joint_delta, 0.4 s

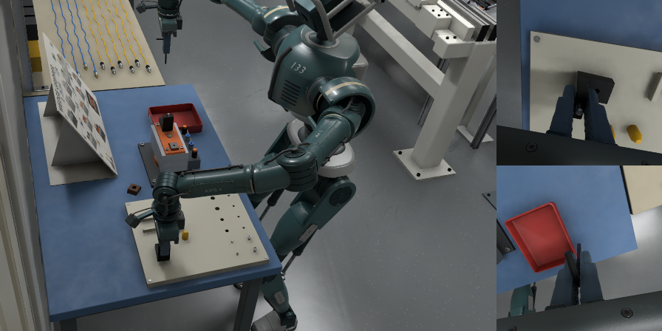R joints 94 72 -75 113 -82 107 -130, 390 -342 214, 0 0 -100, -13 -99 0, 5. L joints 98 44 -117 69 103 -72 18, 558 342 46, 0 0 -100, -7 -100 0, 13. Torso joints 412. Base. Camera 821 1250 1155, -34 -68 -65, -93 34 13

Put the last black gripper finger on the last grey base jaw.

R500500500500500499500495 L510500492504506499499487 B500500500
